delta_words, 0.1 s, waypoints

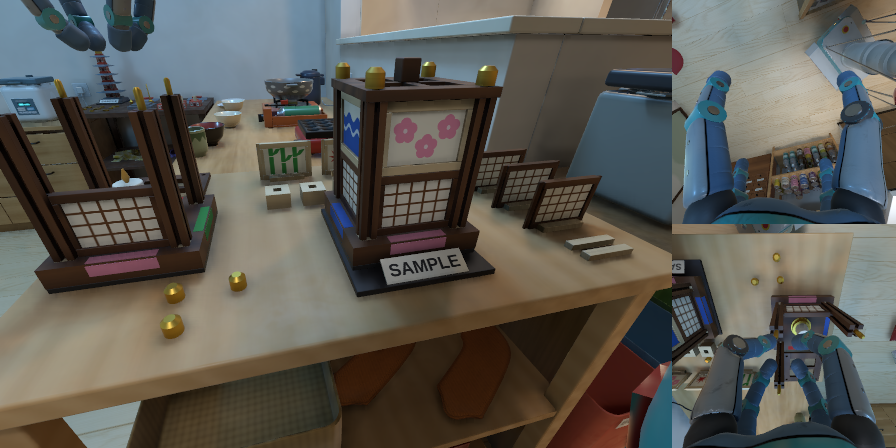R -192 -12 295, -1 100 0, -85 -1 53, 27, tips 0 -20 123, 20 0 123, 0 20 123, -20 0 123. L -458 -103 -142, 0 100 0, 76 0 65, 126, tips 0 73 123, 73 0 123, 0 -73 123, -73 0 123. Base. Head -41 30. Camera 230, 0 50 87, 100 0 0

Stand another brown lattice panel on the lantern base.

R right 103 up 11 away 21 ccw 1 open 3t500500500i502500500m500502500r498500500 L right 0 tipaway 0 E503500
